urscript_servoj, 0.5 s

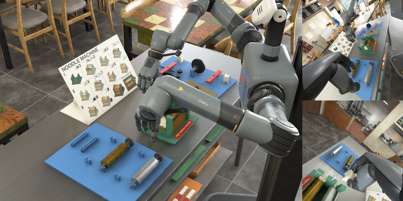R joints 107 72 -95 125 103 -39 11, 508 -28 243, 0 -1 -100, 47 88 -1, 19, tips 16 29 123, 25 64 125, 6 65 125, -14 58 121. L joints 48 109 -29 104 142 -81 -50, 470 361 341, -1 0 -100, -34 94 0, 41, tips 16 -18 124, 26 -75 125, 6 -76 124, -15 -75 121. Torso joints 640. Base. Camera 377 1321 1172, 8 -80 -59, -100 -10 0
servoj([1.8731, 1.2621, -1.6582, 2.1837, 1.7969, -0.6891, 0.1854]) # right
rq_move(205) # right
set_thumb([0.016, 0.029, 0.123]) # right
set_index([0.025, 0.064, 0.125]) # right
set_middle([0.006, 0.065, 0.125]) # right
set_ring([-0.014, 0.058, 0.121]) # right
servoj([0.8460, 1.8975, -0.4988, 1.8080, 2.4727, -1.4099, -0.8704]) # left
rq_move(145) # left
set_thumb([0.016, -0.018, 0.124]) # left
set_index([0.026, -0.075, 0.125]) # left
set_middle([0.006, -0.076, 0.124]) # left
set_ring([-0.015, -0.075, 0.121]) # left
set_torso([0.640])
set_base([0.000, 0.000, 0.0000])

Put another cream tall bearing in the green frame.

servoj([1.7910, 1.2171, -1.7678, 2.2060, 1.5766, -0.5546, 0.2815]) # right
rq_move(245) # right
set_thumb([0.018, 0.041, 0.120]) # right
set_index([0.025, 0.057, 0.123]) # right
set_middle([0.006, 0.061, 0.123]) # right
set_ring([-0.013, 0.059, 0.121]) # right
servoj([0.8442, 1.8987, -0.5001, 1.8098, 2.4741, -1.4068, -0.8721]) # left
set_thumb([0.017, -0.018, 0.124]) # left
set_torso([0.641])
set_base([0.000, 0.000, 0.0001])
